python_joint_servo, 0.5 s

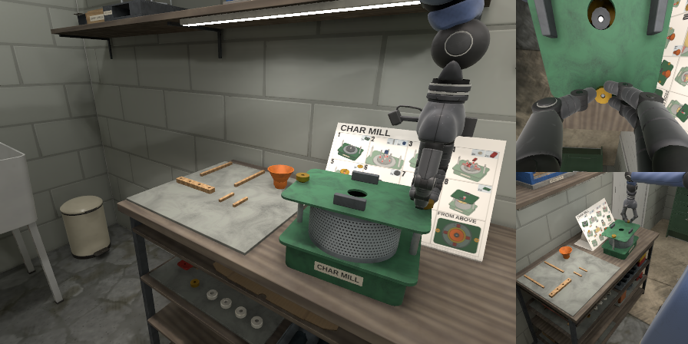R joints 105 44 -118 60 -80 18 90, 919 -586 203, 0 1 -100, 97 24 1, 16, tips 0 -21 175, 15 12 176, -15 22 180. Torso joints 739. Base. Camera 351 -759 433, 61 71 -35, 76 -65 1
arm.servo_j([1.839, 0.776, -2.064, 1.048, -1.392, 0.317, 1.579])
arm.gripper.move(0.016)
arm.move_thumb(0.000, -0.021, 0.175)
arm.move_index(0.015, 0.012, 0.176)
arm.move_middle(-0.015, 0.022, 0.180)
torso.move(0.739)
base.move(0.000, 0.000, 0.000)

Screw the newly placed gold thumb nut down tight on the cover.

arm.servo_j([1.835, 0.786, -2.053, 1.054, -1.397, 0.294, 1.658])
arm.gripper.move(0.000)
arm.move_thumb(0.000, 0.003, 0.164)
arm.move_index(0.015, -0.007, 0.168)
arm.move_middle(-0.015, -0.009, 0.167)
